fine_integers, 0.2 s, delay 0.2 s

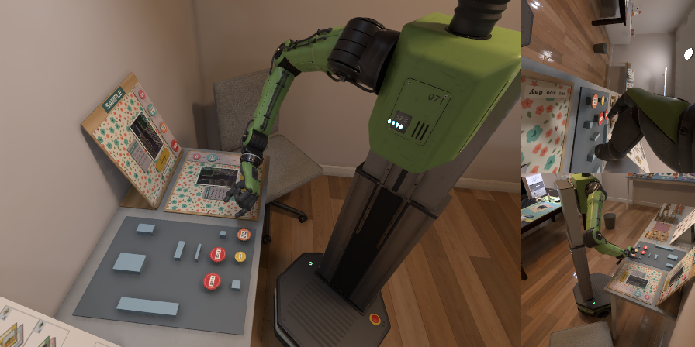R 296 -326 78, 79 -13 -59, 19 98 3, 36, tips 15 12 124, 15 82 125, 6 44 74, -10 40 66. Base. Camera 641 115 761, -52 -50 -69, -72 69 4
29592,-32567,7783,2272,21954,-676,3642,1515,1157,12407,1478,8222,12549,592,4377,7381,-961,4037,6618,0,0,0

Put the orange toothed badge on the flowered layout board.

29832,-32494,7770,2263,21986,-686,3629,1498,1157,12402,1482,8279,12547,594,4375,7362,-960,4037,6628,0,0,1173
